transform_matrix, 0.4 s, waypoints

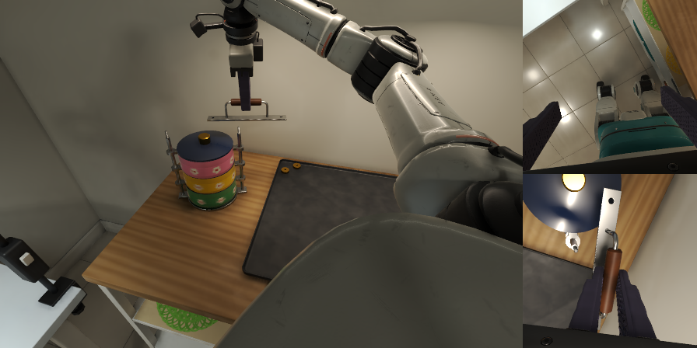R 535 -542 281, 16 -22 -96, 60 -76 27, 17. L 333 68 469, 0 0 -100, 0 -100 0, 128. Base. Head -53 39. Camera 122 -68 551, 47 -62 -63, -79 -61 0
right matrix: 0.787 0.595 0.160 0.535 0.616 -0.756 -0.221 -0.542 -0.010 0.272 -0.962 0.281; gripper: 0.017
left matrix: 1.000 0.000 0.000 0.333 0.000 -1.000 0.001 0.068 0.000 -0.001 -1.000 0.469; gripper: 0.128
base: 0.000 0.000 0.000
head: -0.918 0.684

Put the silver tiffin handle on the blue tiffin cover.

right matrix: 0.730 0.659 0.181 0.584 0.684 -0.701 -0.204 -0.456 -0.007 0.273 -0.962 0.292; gripper: 0.000
left matrix: 1.000 0.000 0.000 0.332 0.000 -1.000 0.000 0.068 0.000 0.000 -1.000 0.469
